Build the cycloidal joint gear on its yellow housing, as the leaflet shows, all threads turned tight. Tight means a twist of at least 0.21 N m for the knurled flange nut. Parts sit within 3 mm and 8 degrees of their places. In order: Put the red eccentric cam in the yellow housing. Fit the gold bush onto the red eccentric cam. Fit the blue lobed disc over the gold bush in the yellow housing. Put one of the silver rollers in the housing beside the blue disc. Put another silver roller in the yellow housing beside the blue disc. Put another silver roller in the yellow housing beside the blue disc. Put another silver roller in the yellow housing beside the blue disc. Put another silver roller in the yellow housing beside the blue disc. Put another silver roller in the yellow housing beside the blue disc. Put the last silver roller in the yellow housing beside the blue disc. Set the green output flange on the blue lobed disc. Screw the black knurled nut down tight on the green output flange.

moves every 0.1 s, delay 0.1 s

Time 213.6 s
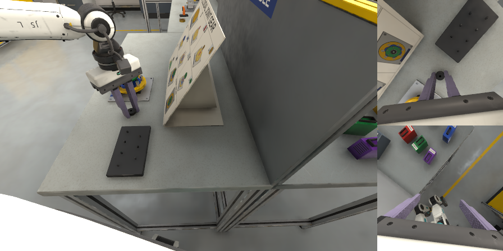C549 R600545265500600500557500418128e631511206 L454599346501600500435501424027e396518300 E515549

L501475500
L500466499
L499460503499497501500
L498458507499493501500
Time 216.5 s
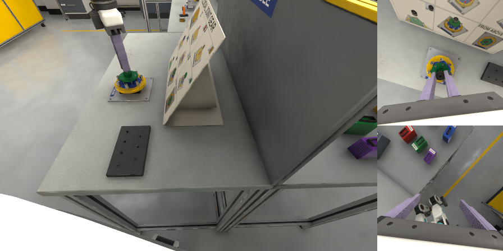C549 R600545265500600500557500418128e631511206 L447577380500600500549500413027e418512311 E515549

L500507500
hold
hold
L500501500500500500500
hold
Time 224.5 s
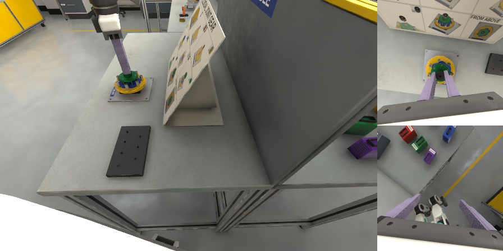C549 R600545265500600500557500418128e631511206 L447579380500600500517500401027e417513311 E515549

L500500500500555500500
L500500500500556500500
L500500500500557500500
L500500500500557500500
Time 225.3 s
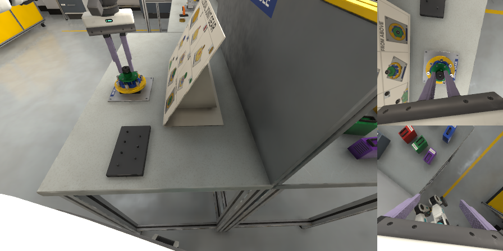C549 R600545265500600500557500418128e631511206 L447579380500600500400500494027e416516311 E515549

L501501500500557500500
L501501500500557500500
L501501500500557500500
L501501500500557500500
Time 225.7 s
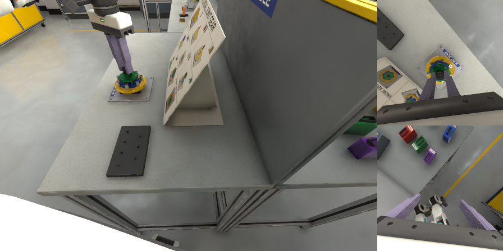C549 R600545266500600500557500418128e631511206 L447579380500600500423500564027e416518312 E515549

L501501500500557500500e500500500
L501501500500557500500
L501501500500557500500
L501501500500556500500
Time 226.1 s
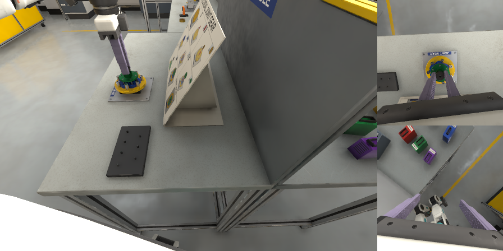C549 R600545266500600500557500418128e631511206 L447579380500600500509500600027e416519312 E515549

L501501500500556500500
L501501499500557500500
L501501499500557500500
L501501499500557500500
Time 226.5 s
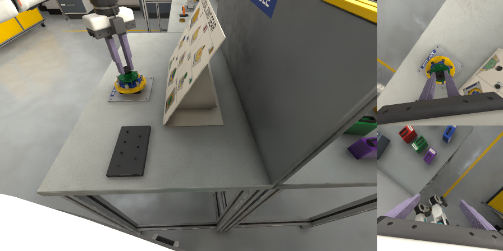C549 R600545265500600500557500418128e631511206 L447579380499600500581500559027e415520312 E515549

L501501499500553500500e500499501
L501501499499546500500
L501501499499533500500
L501501499500515500500
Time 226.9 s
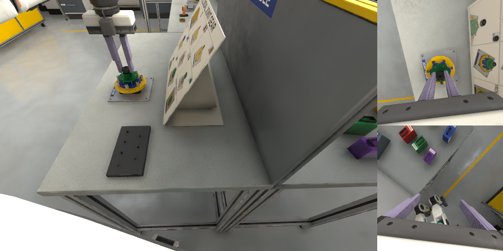C549 R600545265500600500557500418128e631511206 L447579380500600500599500490027e415521312 E515549

hold
hold
L500501499499500500510
hold
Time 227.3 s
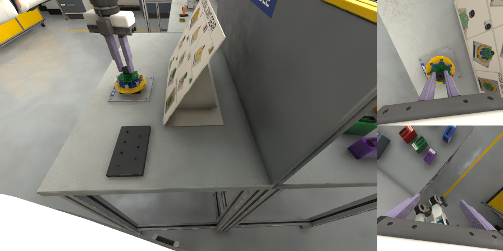C549 R600545265500600500557500418128e631511206 L447579380500600501598500482027e415521312 E515549

hold
hold
hold
L500500500
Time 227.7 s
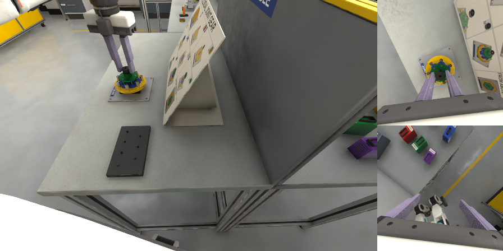C549 R600545265500600500557500418128e631511206 L447580380500600500598500482037e415521312 E515549

L500499500500497500500
L500499500500483500500
L500499500500467500500
L500500500500455500500
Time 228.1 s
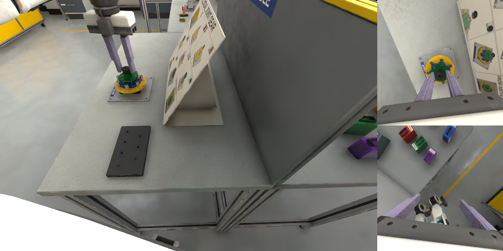C549 R600545265500600500557500418128e631511206 L447580380500600500600500493037e415521312 E515549

L500500500501447500500
L500500500501444500500
L500500500500443500500e501495499
L500500500500443500500
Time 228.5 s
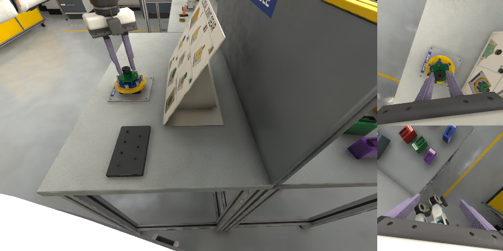C549 R600545266500600500557500418128e631511206 L447580380500600500570500571037e415519312 E515549

L500500500500444500500
L500500500500444499500
L500500500500443499500
L500500500500443500500
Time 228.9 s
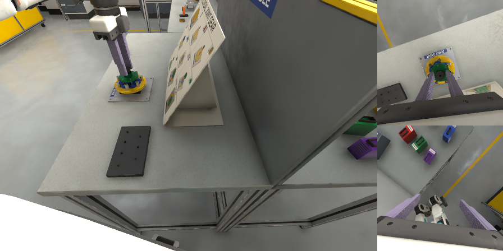C549 R600545265500600500557500418128e631511206 L447580380500600500493500600037e416519312 E515549

L500500500500443500500
L500500500500443500500e501495499
L500500500500444500500
L500500500500444500500
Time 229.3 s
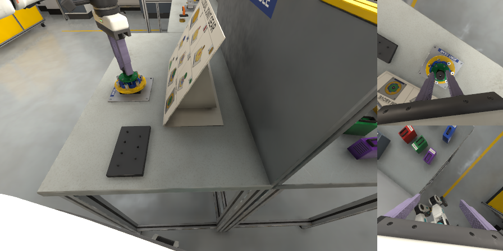C549 R600545265500600500557500418128e631511206 L447580380500600500419500559037e416517312 E515549

L500500500500444500500
L500500501500443500500
L500500500500443500500
L500500500500443501500e502494498
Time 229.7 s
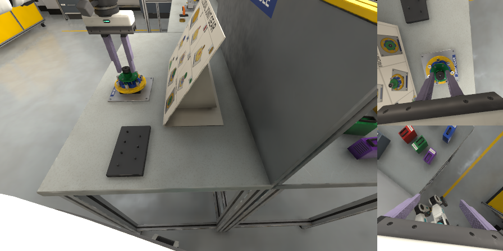C549 R600545265500600500557500418128e631511206 L447580380501600500402501478037e416517311 E515549

L500500500500444500500
L500499500500444500500
L500500500500443500500
L500500500500443500500
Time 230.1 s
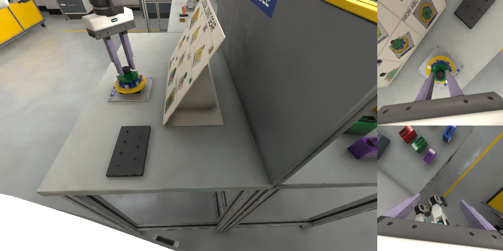C549 R600545265500600500557500418128e631511206 L447579380500600500443500418037e416515311 E515549

L500500500500445500500
L500500500500451500500
L500500500500460500500e503495500
L500500500500476500500
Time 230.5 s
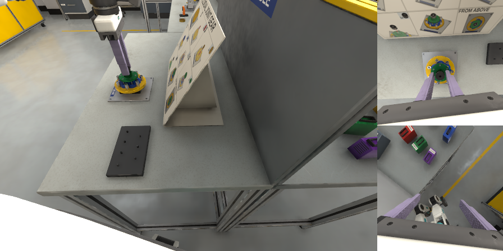C549 R600545265500600500557500418128e631511206 L447579380500600501528500404037e417513311 E515549

hold
hold
hold
L500500500499500500464
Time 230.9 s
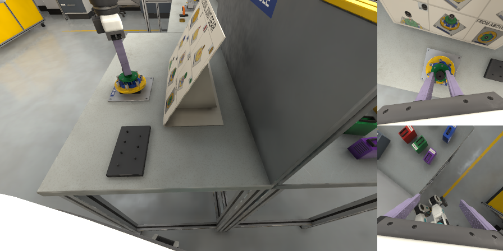C549 R600545265500600500557500418128e631511206 L447579380500600501541501409037e417513311 E515549

hold
hold
hold
hold
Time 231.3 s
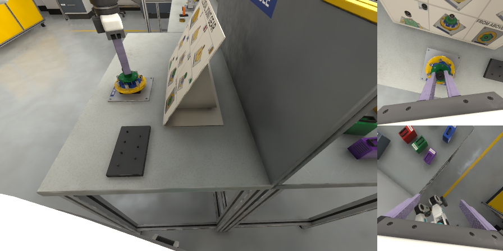C549 R600545265500600500557500418128e631511206 L447579380500600500541500409026e418513311 E515549

hold
L500500499500509500500
L500500499500525500500
L500500500500540500500
L500500500500550500500
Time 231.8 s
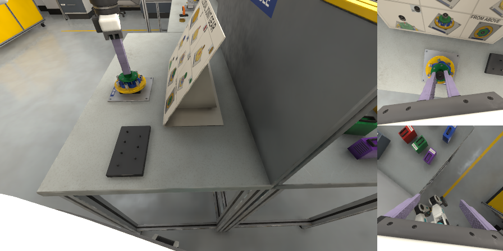C549 R600545265500600500557500418128e631511206 L447579380500600500517500401026e417514311 E515549

L500500500500555500500
L500500500500556500500
L500500500500557500500
L500500500500557499500
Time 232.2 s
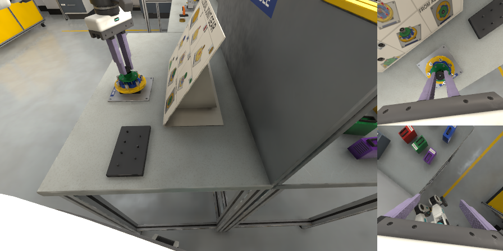C549 R600545265500600500557500418128e631511206 L447579380500600500439500421026e417516311 E515549

L500500500500556499500e499501500
L500500500500556500500
L500500500500557500500
L501500500500557500500
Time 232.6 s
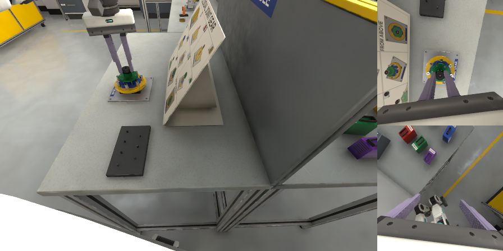C549 R600545265500600500557500418128e631511206 L447579380500600500401500483026e416516311 E515549

L501500500500557500500
L501500500500557500500
L501500500500557500500
L501500500500557500500e501500501
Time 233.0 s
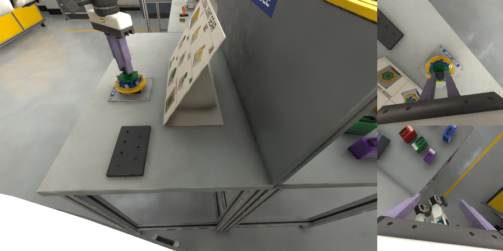C549 R600545265500600500557500418128e631511206 L447579380500600500430500572026e415518312 E515549

L501500500500557500500
L501500500500556500500
L501500500500556500500
L501501500499557500500
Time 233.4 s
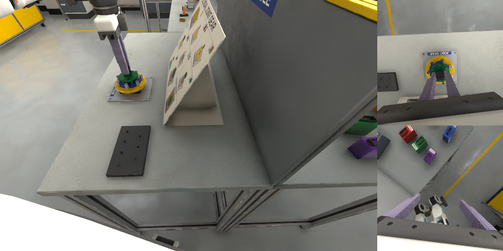C549 R600545265500600500557500418128e631511206 L447579380500600500498500600026e415519312 E515549

L501501500499557500500
L501501499500557500500
L501501499500557500500
L501501499500557500500e500498500
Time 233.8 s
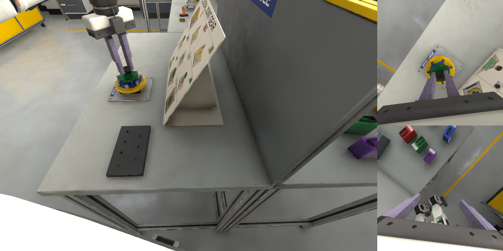C549 R600545265500600500557500418128e631511206 L447579380500600500581500559026e415521312 E515549

L501501499500553501500
L501501499500546501500
L501500499500532500500
L501500499499515500500
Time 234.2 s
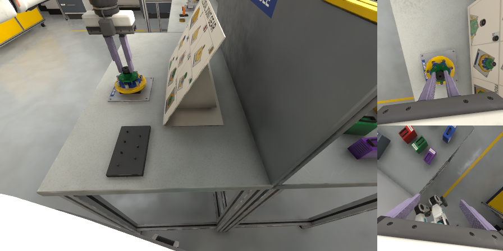C549 R600545265500600500557500418128e631511206 L447580380500600501599500489026e415520312 E515549

hold
hold
L500500499500500500510
hold
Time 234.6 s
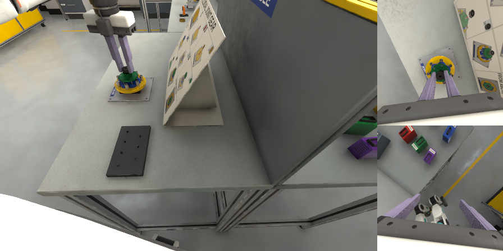C549 R600545265500600500557500418128e631511206 L447580380500600500598500482026e415520312 E515549

hold
hold
L500500500500497500500
L500500500500483500500
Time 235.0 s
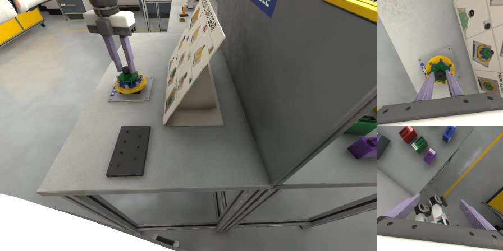C549 R600545265500600500557500418128e631511206 L447580380500600500598500482036e415521312 E515549

L500500500500467500500
L500500500500454500500
L500500500500447500500
L500500500500444500500
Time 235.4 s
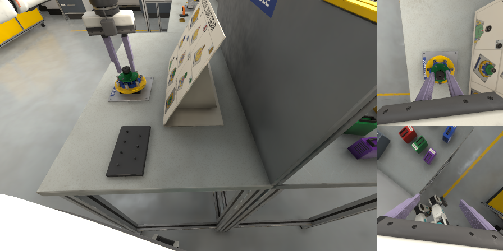C549 R600545265500600500557500418128e631511206 L447580380500600500597500526036e415520312 E515549

L500500500500444500500
L500500500500444500500e502495500
L500500500500443500500
L500500500500443500500
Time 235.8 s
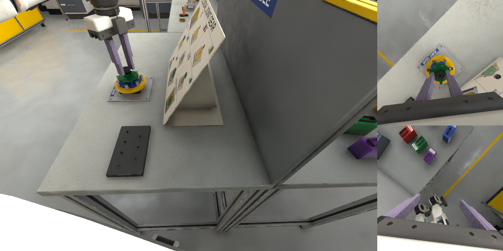C549 R600545266500600500557500418128e631511206 L447580380499600500535500594036e416519312 E515549

L500500500500443499500
L500500500500443499500
L500500500500444500500
L500500500500444500500
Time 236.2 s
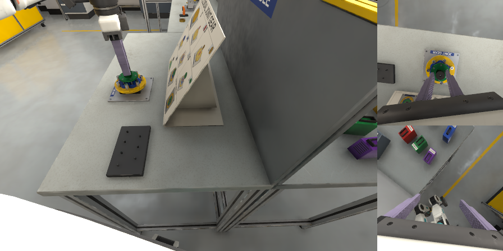C549 R600545266500600500557500418128e631511206 L447580380500600500451500587036e416519312 E515549

L500500500500443500500e501494499
L500500500500443500500
L500499500500444500500
L500500500500444500500
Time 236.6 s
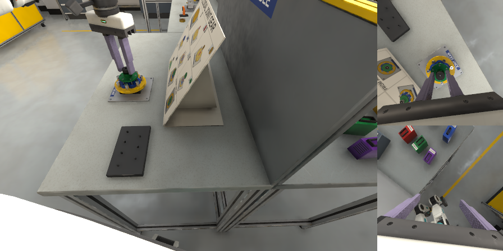C549 R600545266500600500557500418128e631511206 L447580380500600500402500521036e416517312 E515549

L500500500500443500500
L500500500500443500500
L500500500500443500500
L500500500500444500500
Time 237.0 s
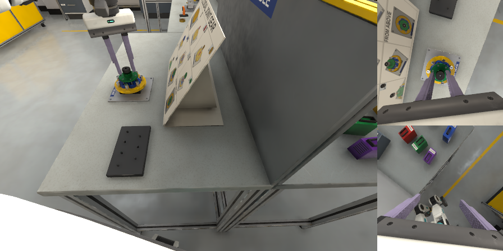C549 R600545265500600500557500418128e631511206 L447580380501600500420501439036e416516311 E515549

L500500500500444500500e503494500
L500500500500443500500
L500500500500444500500
L500500500499451500500
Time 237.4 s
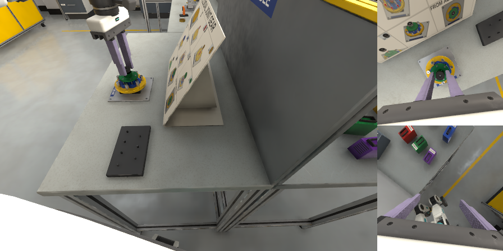C549 R600545265500600500557500418128e631511206 L447580380500600501494501400036e416514311 E515549

L500500500499460500500
L500500500500476500500
hold
hold
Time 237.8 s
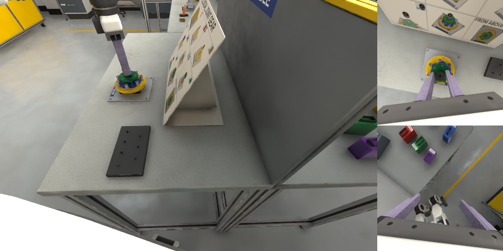C549 R600545266500600500557500418128e631511206 L447580380500600500541500409036e417513311 E515549

hold
L500500500500500500464
hold
hold
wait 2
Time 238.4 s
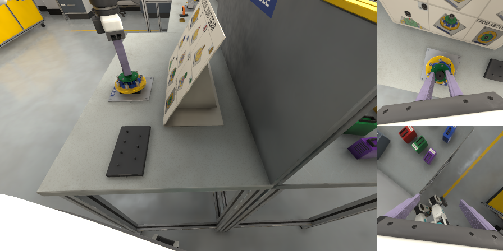C549 R600545265500600500557500418128e631511206 L447580380500600500541500409027e417513311 E515549

hold
L500500500500509500500
L500500500500525500500
L500500500500540500500
